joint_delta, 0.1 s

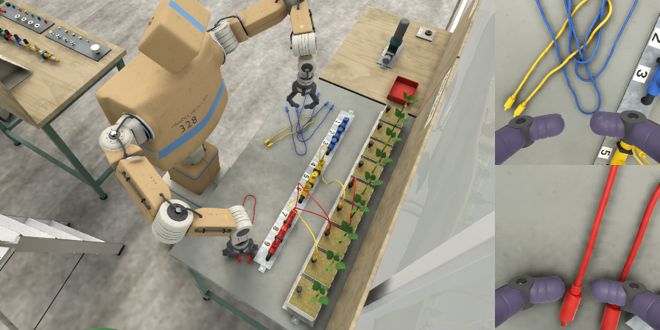R joints 89 26 -119 80 -60 3 104, 429 -266 848, 1 0 -100, 76 65 0, 19, tips 0 -18 130, 0 17 130. L joints 125 49 -122 119 -73 13 -3, 358 333 1035, 6 0 -100, 94 35 6, 18, tips 0 17 130, 0 -17 130. Torso joints 561. Base. Camera 641 -568 2083, -27 45 -85, 86 52 0

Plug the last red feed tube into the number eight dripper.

R500502500502501499500499t500500500i500499501 L500500500500500500500499t500500500i500500500 B500500500
